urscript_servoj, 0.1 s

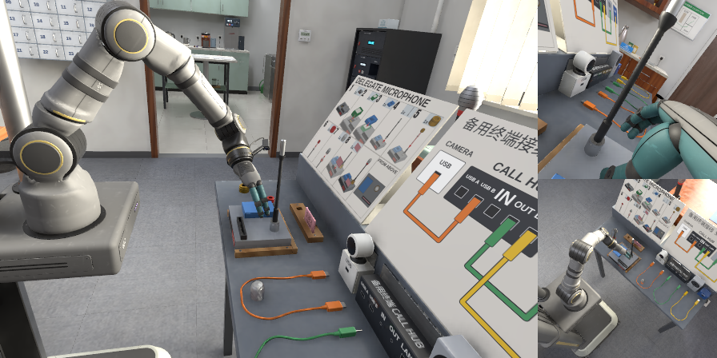R joints -4 28 19 112 113 -71 -20, 478 -9 888, 31 -21 -93, -5 -98 21, 49, tips 13 9 105, 20 70 106, 5 70 106. Torso joints 508. Base. Camera 331 -649 1266, 22 88 -42, 98 -20 8
servoj([-0.0665, 0.4889, 0.3344, 1.9566, 1.9771, -1.2418, -0.3476])
rq_move(101)
set_thumb([0.013, 0.009, 0.105])
set_index([0.020, 0.070, 0.106])
set_middle([0.005, 0.070, 0.106])
set_torso([0.508])
set_base([0.000, 0.000, 0.0000])

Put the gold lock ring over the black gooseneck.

servoj([-0.1406, 0.3833, 0.4036, 2.0992, 1.9454, -1.1692, -0.1903])
